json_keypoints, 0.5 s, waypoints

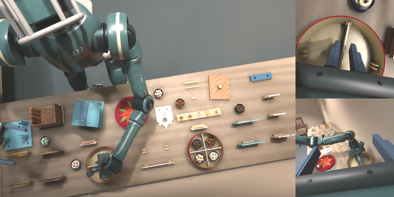R 448 -177 371, 27 96 -9, 96 -27 1, 110. L 561 41 42, 5 -51 -86, -100 -10 0, 20. Base. Camera 465 300 1182, -20 1 -98, 6 100 0
{"right": {"points": [414.7, -291.8, 381.8, 385.2, -159.1, 370.5, 510.2, -194.8, 372.3]}, "left": {"points": [554.6, 101.4, 145.5, 540.8, 38.6, 42.2, 580.3, 42.5, 42.2]}, "base": [0.0, 0.0, 0.000]}

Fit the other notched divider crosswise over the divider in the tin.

{"right": {"points": [414.7, -291.8, 381.6, 385.2, -159.0, 370.4, 510.1, -194.7, 372.1]}, "left": {"points": [538.8, 111.4, 200.9, 531.5, 39.8, 97.6, 599.3, 73.4, 97.3]}, "base": [-0.2, 0.0, 0.000]}
